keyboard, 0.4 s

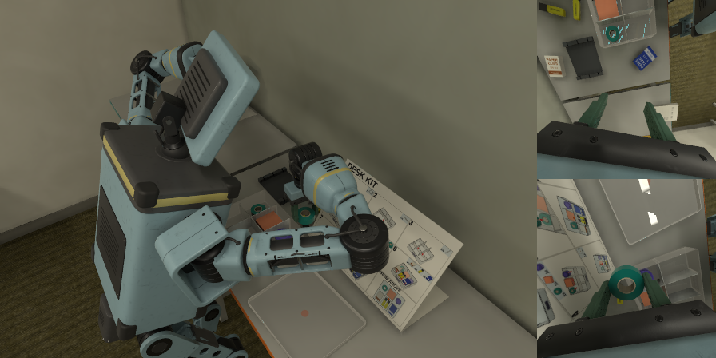R 59 828 812, 0 100 -1, -92 0 -39, 55. L -204 689 1133, -1 100 0, -99 -1 -12, 63. Base. Camera 1012, -4 65 76, 100 6 0

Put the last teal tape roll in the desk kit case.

R> a57 f27 w68 q12 x10
